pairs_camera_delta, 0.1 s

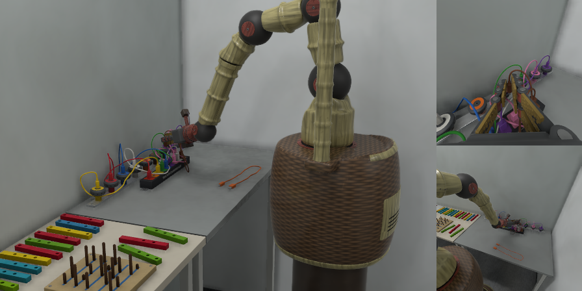R -200 -25 2304, -55 10 83, 82 -16 55, 11. Base. Camera 734, 0 -96 -28

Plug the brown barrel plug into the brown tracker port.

position x=-33 y=+13 z=+18 rotation rx=+0.6 ry=-0.4 rz=+0.5 grip=-11 | base forward=+0 left=+0 turn_left=+0.0
